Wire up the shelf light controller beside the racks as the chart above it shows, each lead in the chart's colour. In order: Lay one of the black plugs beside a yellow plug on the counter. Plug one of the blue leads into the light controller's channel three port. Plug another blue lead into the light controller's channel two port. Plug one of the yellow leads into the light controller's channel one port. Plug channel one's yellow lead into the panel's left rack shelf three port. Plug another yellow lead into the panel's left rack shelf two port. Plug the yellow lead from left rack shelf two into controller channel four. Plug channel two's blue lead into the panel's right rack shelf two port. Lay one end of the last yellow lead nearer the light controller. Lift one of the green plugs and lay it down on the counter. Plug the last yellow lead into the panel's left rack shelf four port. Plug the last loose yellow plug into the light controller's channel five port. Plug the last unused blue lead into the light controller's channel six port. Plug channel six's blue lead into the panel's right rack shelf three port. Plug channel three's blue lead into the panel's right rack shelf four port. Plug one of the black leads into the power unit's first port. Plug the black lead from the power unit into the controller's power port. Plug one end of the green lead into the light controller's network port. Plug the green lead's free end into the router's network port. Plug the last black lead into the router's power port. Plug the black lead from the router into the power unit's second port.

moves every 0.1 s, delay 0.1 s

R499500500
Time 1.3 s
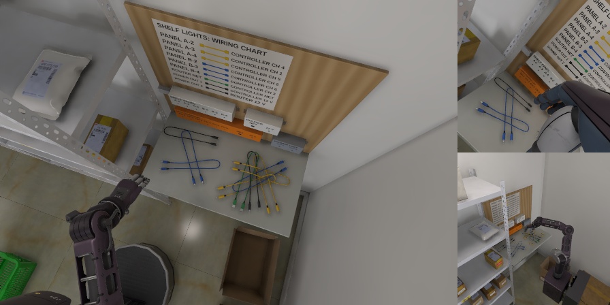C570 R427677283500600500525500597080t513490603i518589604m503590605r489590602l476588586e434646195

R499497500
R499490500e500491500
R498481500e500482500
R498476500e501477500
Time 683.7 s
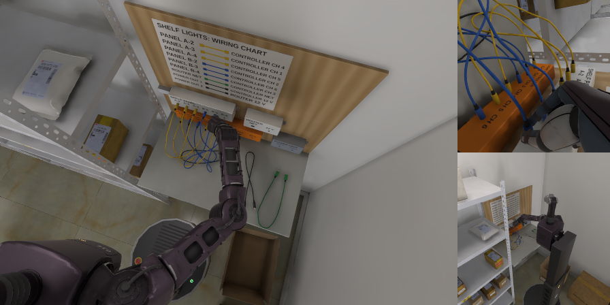C570 R493725361539575554409521536000t511532605i513552606m506537557r492535551l482534546e496675266

hold
R499499500
R499498501m500500499
R499499502500499500500
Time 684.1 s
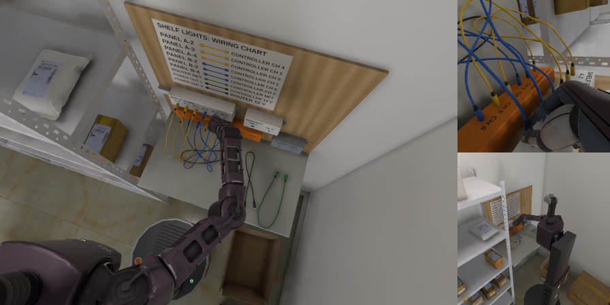C570 R493725361536576555408521532000t511532605i513552606m506537556r492535550l482534545e496675267

R500499502500498500500
R500499503500497500500
R500499503499497500500
R500499503499497500500
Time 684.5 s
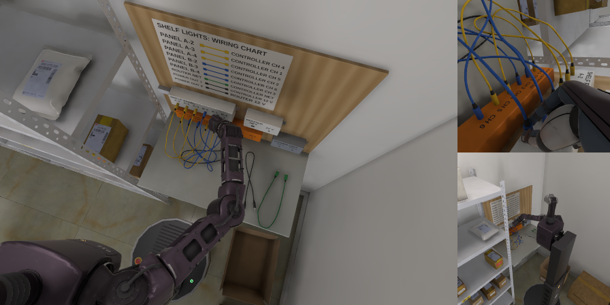C570 R493725362535576555407521530000t511533605i513552606m506537556r492535550l482534545e495674268

R501499503500497500500t500509497i502489497r499500499l500500499
R500499503500498500500t499510496i502488496m500500499r499501498
Rt499511496i502486496m500501498l500501498
Rt499513495i502485495r500501498
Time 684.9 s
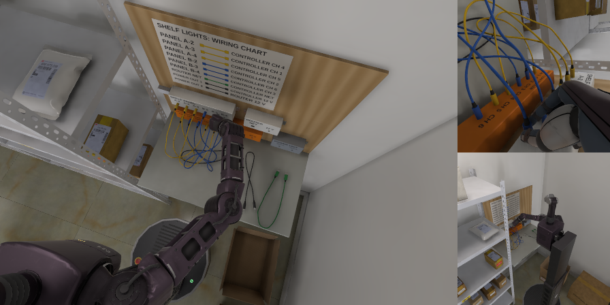C570 R494725363532576556406520526000t512533605i513552606m506537555r491535549l482534545e493673270

Rt499514495i502485495
Rt499515494i503484494m500500499
R500499502t500521491i504478491
R501499502t501523490i505476489
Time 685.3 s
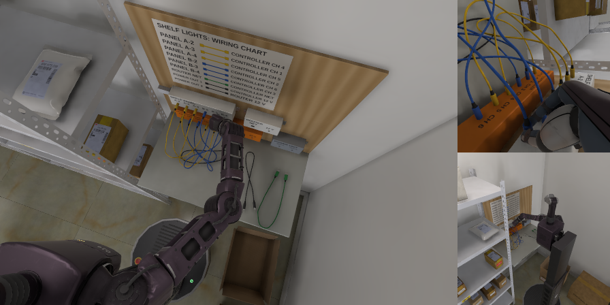C570 R494725363532576556406521526000t512533605i513551606m506538553r491536548l482535543e493673271

R501499503i504476489
R500499504
R501499506500498500500r500500499
R502500506499495500500
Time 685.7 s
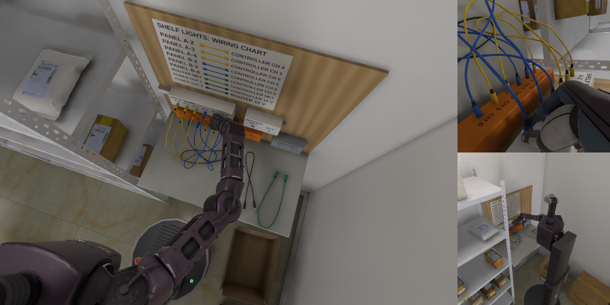C570 R494725364532577556406520526000t511533604i513551606m506538553r491536547l482535543e493673271

R504499508499492500500
R505499510498491500500
R505499512499492500500
R504500512500495500500t502522490
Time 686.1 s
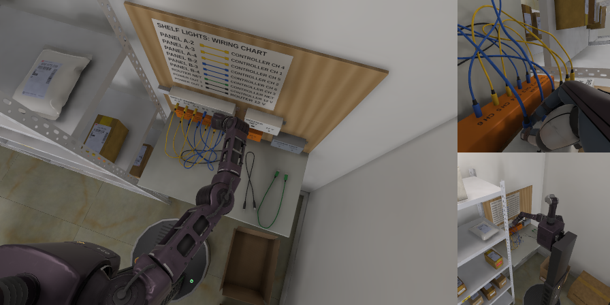C570 R495725365525578557403520515000t514534604i513552606m506538553r491536547l482535543e488670278

R502501509500498500500e474477526
R500501506e482485518
R502500505500502499500e501500500
R502500504501506498500e525521478
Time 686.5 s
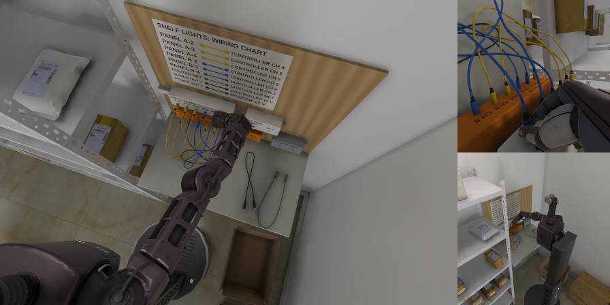C570 R495725366523579558403520511000t517535604i513553606m506538553r491536547l482535543e479661287

R499501502502508499500e532527468
R498501500503509499500
R497502499503511499500
R496501497503513499500
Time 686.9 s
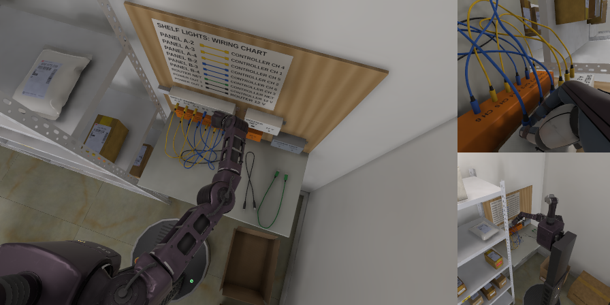C570 R495725366529577557405521521000t516535604i513553606m506538553r491536547l482535543e488669278

R495501496502510500500
Ri504476490
Rt501521490i504477490
Rt502522490i504476490
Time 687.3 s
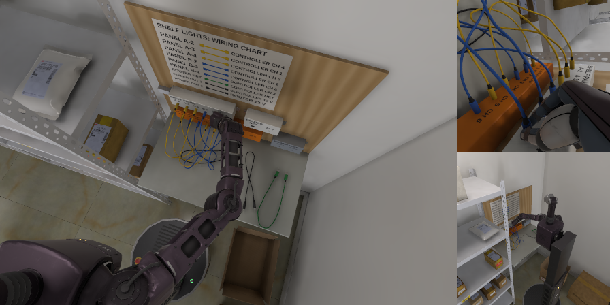C570 R495725365536576555408520532000t513534605i514552606m506538553r491536547l482535543e493672272

Rt502523489
R498499499t503523489
hold
hold
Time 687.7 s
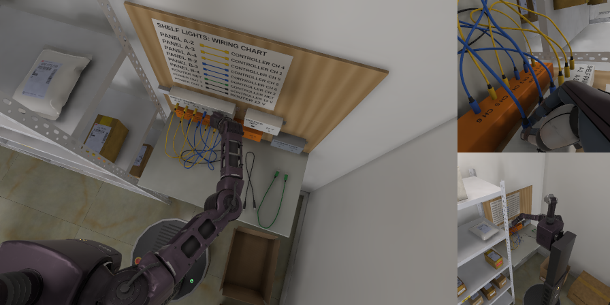C570 R495725365536576555408520532000t513534605i513552606m506538553r491536547l482535543e493672272

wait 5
Rt503520491i503480492
Rt501509497i501491497
Rt500499500i500501500
Rt499497500i499503500
Rt500496500i500505500
Rt500489499i500508499m500499503r500499503l500499502
Ri500503499m500500505l501498503
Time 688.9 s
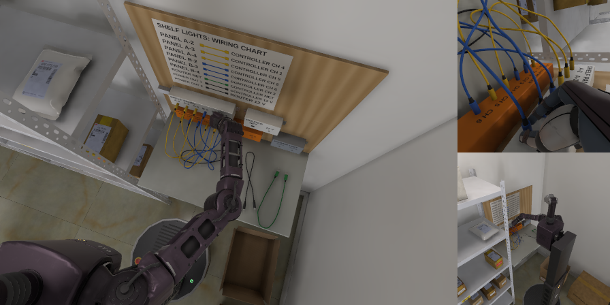C570 R494725365536576555407520532003t513530605i513555606m506538553r491536547l482535543e493672272

Rt499494500i499500500r500499506l500498505
Rm499500505r500499504l500499503
R497495497i500498500m499499504r500500503
R495490493r500500502l501500501
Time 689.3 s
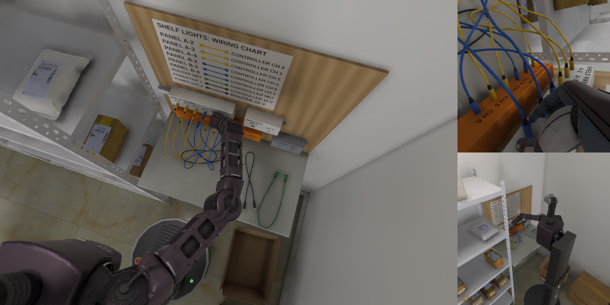C570 R494725365536576555407520532013t513522605i513558606m506537558r492534552l482533547e493672272

R493485486501502500500m500500502l501500501
R492481480502503501500l501500501
R492475466503505502500m500500501r500500501l500500502
R494470452504507503500m500500501
